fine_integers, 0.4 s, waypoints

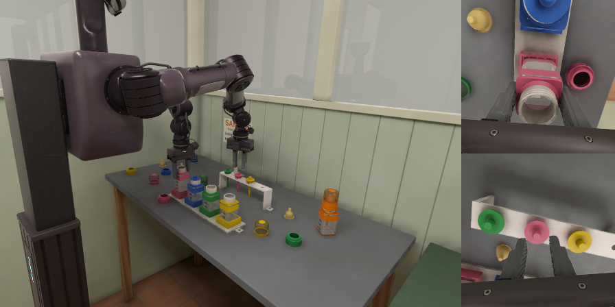R 599 -88 141, 1 0 -100, 25 -97 0, 28. L 399 65 105, 0 0 -100, -100 7 0, 51. Base. Camera -276 -826 518, 71 65 -27, 68 -73 4
59885,-8760,14059,31122,4001,81,2830,39869,6468,10468,-21397,22975,10,5097,0,0,0

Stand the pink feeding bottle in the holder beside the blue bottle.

59940,-8542,11587,31106,4002,86,2830,39850,6511,8715,-21405,22968,1,4515,-1,1,-1
